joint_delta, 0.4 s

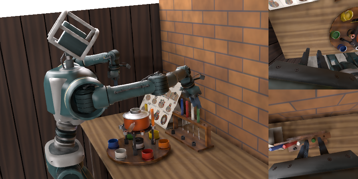R joints 95 10 -98 56 -96 70 -139, 660 -61 223, 37 3 -93, 12 -99 1, 31. L joints 102 81 -88 125 -80 100 -154, 339 337 274, 0 0 -100, -33 -94 0, 26. Torso joints 435. Base. Camera -188 -1543 803, 31 91 -27, 94 -34 -8

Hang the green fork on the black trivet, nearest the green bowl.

R487490498478497488490469 B500500500
